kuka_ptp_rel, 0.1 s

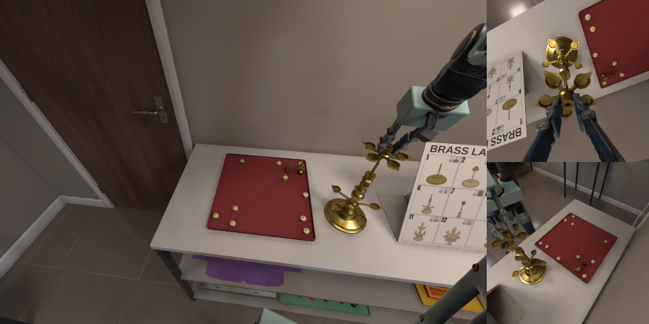R joints -5 9 -14 102 8 51 -18, 550 -40 363, 34 3 -94, -11 99 0, 22. Torso joints 408. Camera -4 166 728, 66 27 -70, 38 -93 0

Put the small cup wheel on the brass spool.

PTP_REL {A1 0.01, A2 0.12, A3 0.04, A4 0.46, A5 0.08, A6 -0.57, A7 -0.07}
GRIP(0.0)
